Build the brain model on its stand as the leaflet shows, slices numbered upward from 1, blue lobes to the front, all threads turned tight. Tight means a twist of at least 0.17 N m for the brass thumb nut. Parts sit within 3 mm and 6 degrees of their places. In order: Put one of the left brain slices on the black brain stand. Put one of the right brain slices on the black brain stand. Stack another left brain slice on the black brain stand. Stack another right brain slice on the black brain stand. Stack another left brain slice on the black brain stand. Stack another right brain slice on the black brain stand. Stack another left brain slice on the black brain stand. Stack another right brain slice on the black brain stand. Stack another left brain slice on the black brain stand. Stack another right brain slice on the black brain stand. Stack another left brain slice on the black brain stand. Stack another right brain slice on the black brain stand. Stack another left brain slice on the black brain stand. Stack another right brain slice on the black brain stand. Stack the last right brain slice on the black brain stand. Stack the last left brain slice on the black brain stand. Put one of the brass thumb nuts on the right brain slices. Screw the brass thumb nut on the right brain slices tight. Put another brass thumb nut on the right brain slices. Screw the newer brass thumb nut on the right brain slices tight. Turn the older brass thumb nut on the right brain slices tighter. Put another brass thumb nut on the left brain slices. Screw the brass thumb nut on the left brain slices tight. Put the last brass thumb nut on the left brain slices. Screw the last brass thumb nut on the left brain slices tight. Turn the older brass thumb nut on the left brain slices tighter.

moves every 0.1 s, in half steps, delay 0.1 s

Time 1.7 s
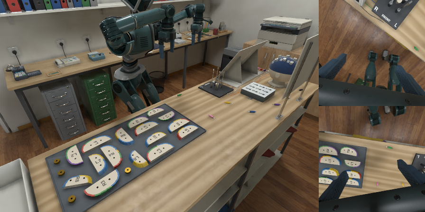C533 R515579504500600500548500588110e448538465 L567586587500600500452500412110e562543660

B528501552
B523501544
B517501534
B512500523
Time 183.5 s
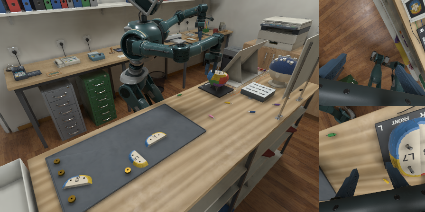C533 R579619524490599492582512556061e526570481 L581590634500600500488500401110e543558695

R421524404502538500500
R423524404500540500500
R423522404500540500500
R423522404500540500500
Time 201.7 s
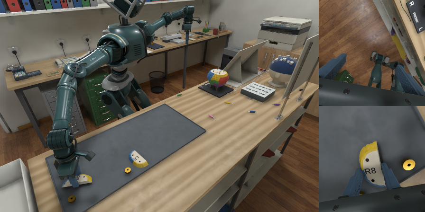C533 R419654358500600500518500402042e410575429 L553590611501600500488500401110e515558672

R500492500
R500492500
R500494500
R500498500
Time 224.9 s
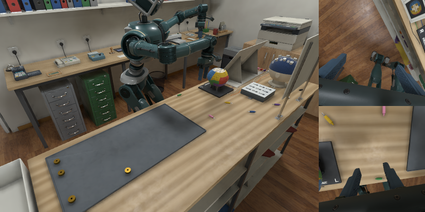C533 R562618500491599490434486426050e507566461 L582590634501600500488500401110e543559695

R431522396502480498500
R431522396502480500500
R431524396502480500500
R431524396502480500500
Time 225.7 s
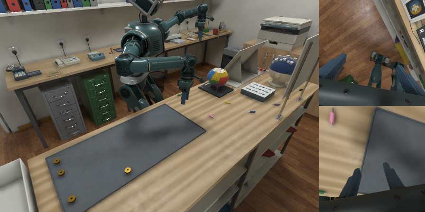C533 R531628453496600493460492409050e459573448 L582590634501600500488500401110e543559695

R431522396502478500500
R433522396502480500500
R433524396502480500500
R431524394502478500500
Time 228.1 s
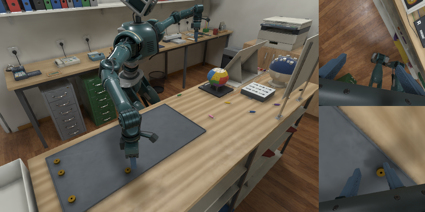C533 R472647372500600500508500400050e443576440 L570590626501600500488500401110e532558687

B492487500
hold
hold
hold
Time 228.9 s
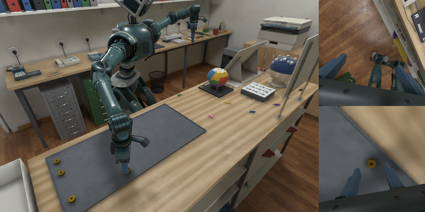C533 R466647368500600500508500400050e437576436 L565590621501600500488500401110e527558683

R502518500500500500486
R502536502
R502538502
R500530500
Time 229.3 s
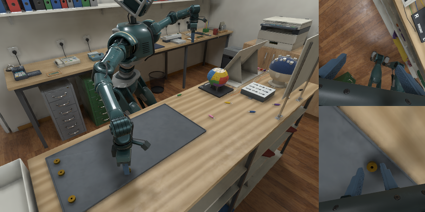C533 R466652368500600500508500400036e438577435 L565590621501600500488500401110e527558683

R500516500
hold
hold
R500500500
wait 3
R502500500
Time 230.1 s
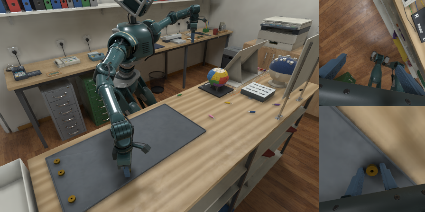C533 R467655368500600499508499400036e440579435 L565590621501600500488500401110e527558683

hold
hold
hold
R500500500500500500464
hold
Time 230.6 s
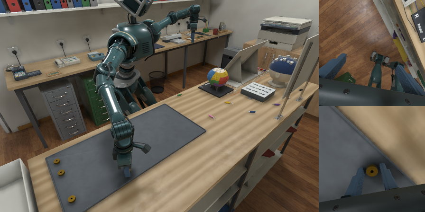C533 R467655368500600499508499400036e440579435 L565590621501600500488500401110e527558683

hold
hold
hold
hold
R500488502
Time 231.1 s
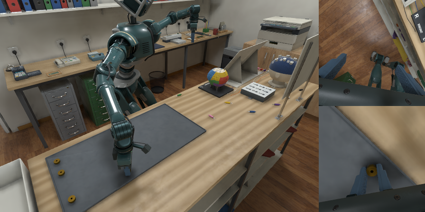C533 R467655368500600499508499400022e440579435 L565590621501600500488500401110e527558683

R502466504500498500500
R517456524500486500500
R539462555502470500500
R558470581502456500500
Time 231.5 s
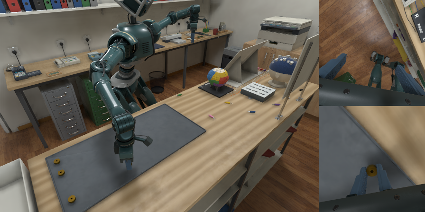C533 R470648372500600499515499401022e435576436 L565590621501600500488500401110e527558683

R569472596502446500500
R573472604502442500500
R573472604502442500500
R575474604502442500500
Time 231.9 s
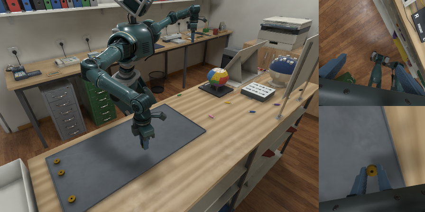C533 R485642393499600499554499416022e426574438 L565590621501600500488500401110e527558683

R575474604502442498500
R575474606502442500500
R573474606502444500500
R575474604502442500500
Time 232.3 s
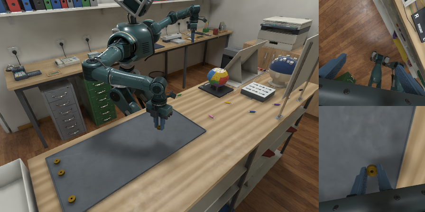C533 R501636416500600499585499447022e428574437 L565590621501600500488500401110e527558683

R573474604502442500500e560494490 Le500502500
R573474604502442500500
R573472602502444500500
R573474604502444502500
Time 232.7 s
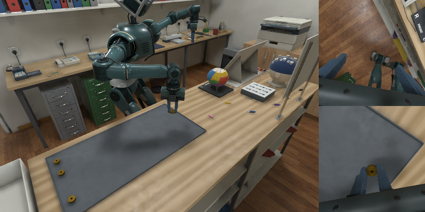C533 R518630439500600499599500489022e440573435 L565590621501600500488500401110e527559683

R573474602500442500500
R573474602500442500500
R573474602502444500500
R575474602502444500500e601484529
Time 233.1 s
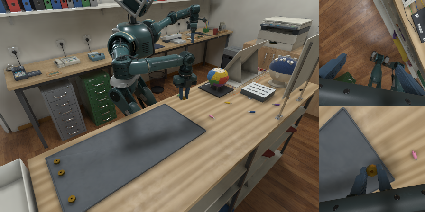C533 R534624462500600499594501533022e461572436 L565590621501600500488500401110e527559683

R573474602500442500500e599480537
R573472602500442498500e599484547
R573472602502444498500e598484557
R573474602502444500500
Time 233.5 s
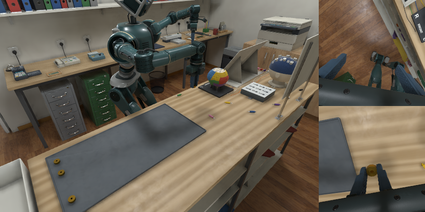C533 R551618485500600500571500570022e484568445 L565590621501600500488500401110e527558683

R573474602500442500500
R573476604500442498500
R575480604500444498500
R575488604500444498500
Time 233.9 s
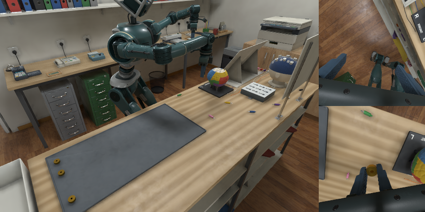C533 R567612508500600500534500594022e504565462 L565590621501600500488500401110e527559683

R575498604500442498500
R571506596500446498500
R564510586500452498500
R554510571500462498500
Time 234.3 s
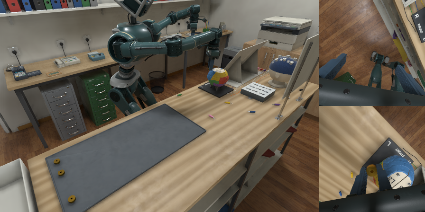C533 R583612530499600500492500600022e519565487 L565590621501600500488500401110e527559683

R539508551500472498500
R525504529500482498500
hold
hold
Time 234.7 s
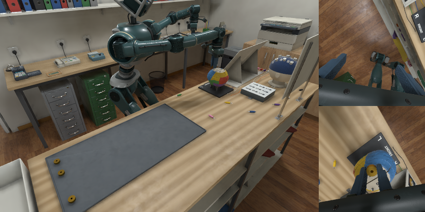C533 R590613540500600500473500596022e523566507 L565590621501600500488500401110e527559683

hold
hold
B502503500
B506509500
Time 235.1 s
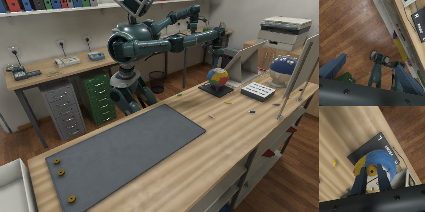C533 R590613540500600500473500596022e523566507 L565590621501600500488500401110e527559683

R502502502 B512517500
B517524500
B520527500
B519526501
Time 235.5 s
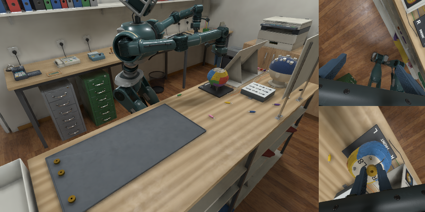C533 R599614546500600500473500596022e530566512 L573590627501600500488500401110e533559688

B516522501
B511516500
hold
hold
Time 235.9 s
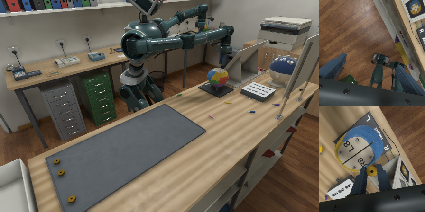C533 R608614553500600500473500596022e540566519 L582591634500600500488500401110e543559695

hold
hold
hold
hold
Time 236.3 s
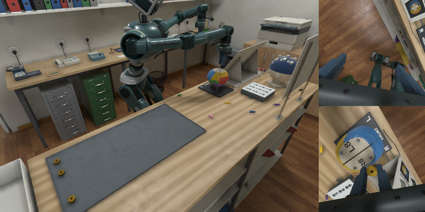C533 R607614553500600500473500596022e540566519 L581590634501600500488500401110e543559695

hold
hold
hold
R498500500
R494502498
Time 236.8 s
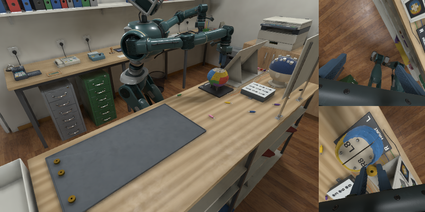C533 R607614553500600500473500596022e540566519 L581590634501600500488500401110e543559695

R490502498
R488504498
R490504498
R490504498
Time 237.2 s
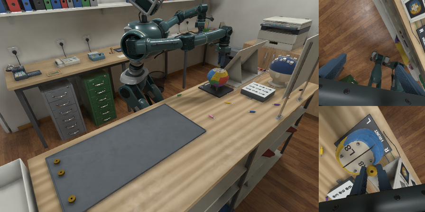C533 R605614552500600500473500596022e540566516 L581590634501600500488500401110e543559695

R490504498
R490506496
R490506498
R492506498
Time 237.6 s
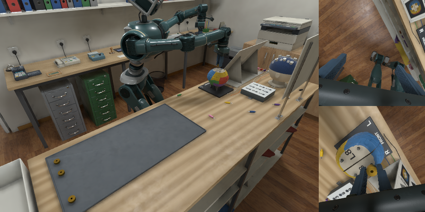C533 R603615552500600500473500596022e539566512 L581590634501600500488500401110e543559695

R496508498
R498510500
R500510500
R500508500
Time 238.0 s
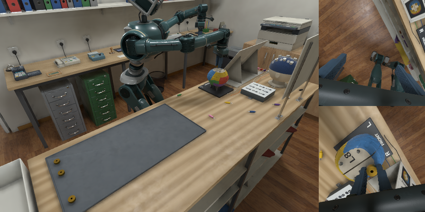C533 R602617552500600500473500596022e539567511 L581590634501600500488500401110e543559695

hold
hold
R500502502500548500500
R500502502500598500500
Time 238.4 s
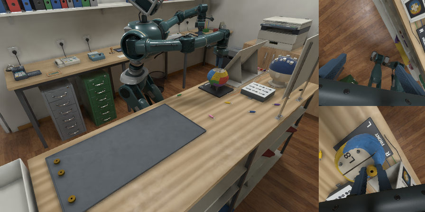C533 R602618552500600500478500598022e539568511 L581590634501600500488500401110e543559695

R500502502500614500500
R500502500500614500500
R500502500500614500500
R500502500500616500500
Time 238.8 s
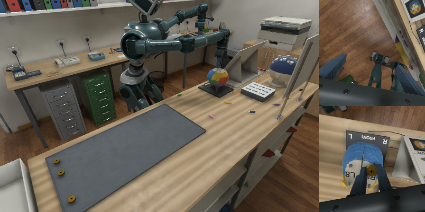C533 R602618552500600500560500580022e539568511 L581590634501600500488500401110e543559695

R500502500500616500500
R500502500500614500500
R500502500500614500500
R498502500500614500500
